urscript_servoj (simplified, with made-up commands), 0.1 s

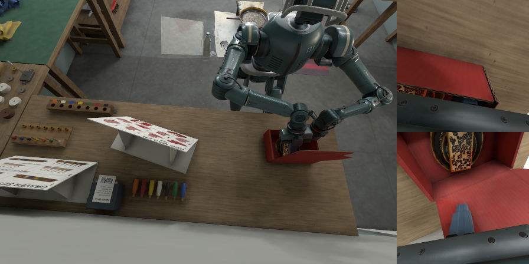R joints 100 23 -93 96 -105 68 -99, 544 -6 149, 47 23 -85, 0 97 26, 0. L joints 72 41 -79 113 69 -90 69, 438 141 16, 15 -1 -99, 0 100 -1, 0. Torso joints 301. Base. Camera 768 -438 906, -38 1 -93, -2 100 2
right: servoj([1.7367, 0.4094, -1.6258, 1.6771, -1.8350, 1.1950, -1.7341])
right: rq_move(255)
left: servoj([1.2558, 0.7155, -1.3805, 1.9641, 1.2075, -1.5786, 1.2104])
left: rq_move(255)
set_torso([0.301])
set_base([0.000, 0.000, 0.0000])

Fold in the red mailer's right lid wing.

right: servoj([1.7350, 0.4076, -1.6251, 1.6685, -1.8338, 1.1925, -1.7403])
right: rq_move(254)
left: servoj([1.2359, 0.7135, -1.3963, 1.9503, 1.1883, -1.5559, 1.2048])
set_torso([0.300])
set_base([0.000, 0.000, -0.0002])
